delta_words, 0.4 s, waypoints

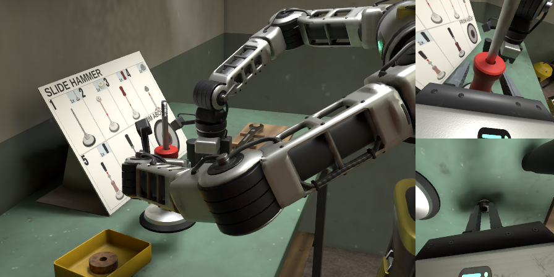R 4 526 1148, 0 100 0, 23 0 97, 18. L -83 434 1033, 15 30 94, 99 0 -16, 66. Base. Camera 546, 0 34 94, 100 1 0

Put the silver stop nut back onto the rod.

R up 70 tipaway 0 close 10 L right 1 up 48 tipaway 14 tipright 2 B499500500
